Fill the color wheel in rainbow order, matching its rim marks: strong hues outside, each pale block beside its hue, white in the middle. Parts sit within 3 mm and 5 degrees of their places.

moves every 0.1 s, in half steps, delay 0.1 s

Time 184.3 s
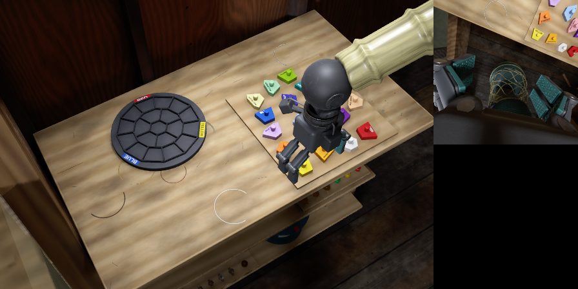C555 R541720393500600500582500557112e648616419

hold
R501500502
R502502509500502500500
R507508522
R515512539502504499500e513496500
R521516554502508499500e519492495
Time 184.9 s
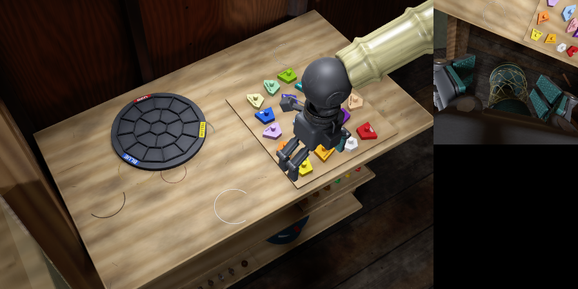C555 R542722397500600500583500556112e650616420

R528520566503510500500e523492497
R537526580504512499500e527492502
R546528593504512499500e530492502
R555530601503514498500e536490500
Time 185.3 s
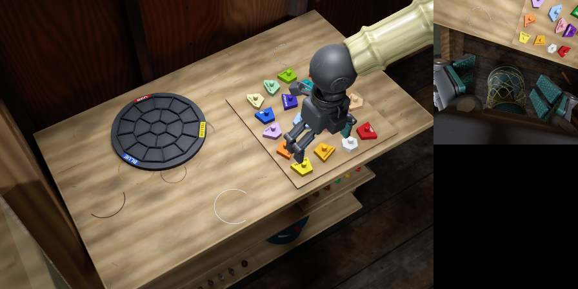C555 R549727413501600502587499549112e656615420

R567530607503516498500e540490499
R579532613504518499500e544490499
R591532614504520499500e549490498
R601532612503520498500e549490498
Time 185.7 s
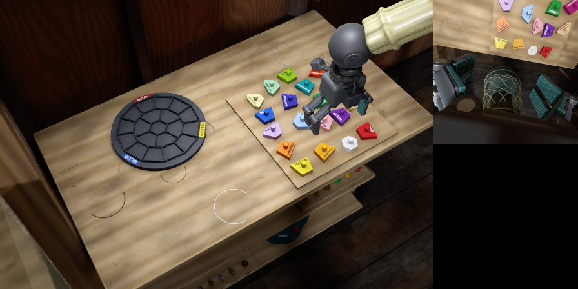C555 R564734437501600503593497538112e666613421

R611532609503520498500e550490497
R621532604502522499500e554490494
R626534595503522500500e554492494
R630534584503520500500e552492493
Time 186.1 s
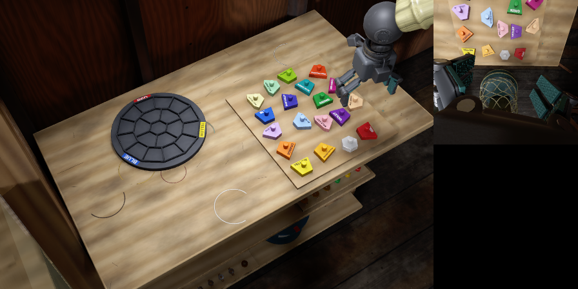C555 R589741461502600503597497523112e679612422

R631532571502520499500e550494492
R630532561500520500500e547496492
R626532549500520500500e545496493
R620530539500518500500e541498491
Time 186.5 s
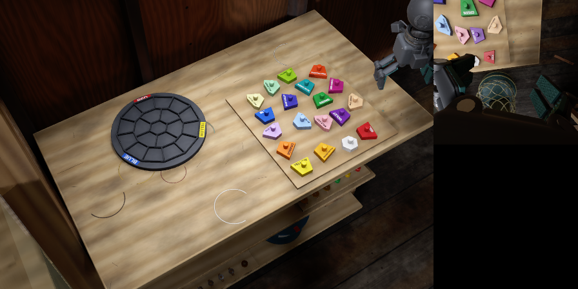C555 R618749476501600502600499508112e691611422

R612530527499516498500e537498492
R600526519499516498500e532500493
R588524513500514500500e528498494
R575522508500512500500e522500493
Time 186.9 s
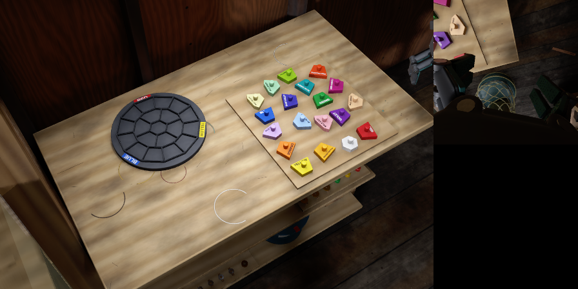C555 R642756482500600501600500495112e700612421

R561518504499510498500e516500495
R546514500499508498500e512500496
R530508500e508498497
R517504499e503498498
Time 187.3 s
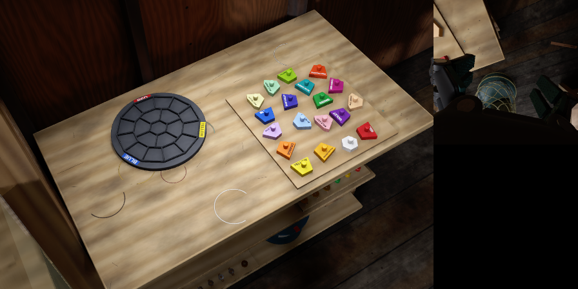C555 R654760483500600500599500488112e705612420

R507502500e499498498
R502500499500502500500
hold
hold
